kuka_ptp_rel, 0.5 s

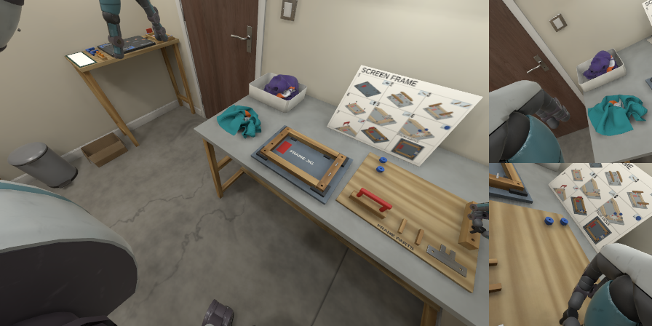R joints 74 83 -63 101 91 -41 -15, 662 -513 78, 0 0 -100, 89 46 0, 4, tips 24 40 133, 27 72 136, 9 55 79. L joints 36 80 28 119 82 -95 24, 541 516 446, 0 0 -100, -100 0 0, 119, tips 21 13 152, 30 -130 154, 6 -130 154. Torso joints 451. Base. Camera 197 34 600, 55 29 -78, 46 -89 0

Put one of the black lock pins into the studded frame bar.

R: PTP_REL {A1 6.40, A2 -9.51, A3 -2.06, A4 3.13, A5 -14.21, A6 -6.77, A7 17.31}
R: GRIP(0.0)
L: PTP_REL {A1 -0.03, A2 -0.08, A3 0.05, A4 0.14, A5 -0.06, A6 -0.10, A7 0.07}
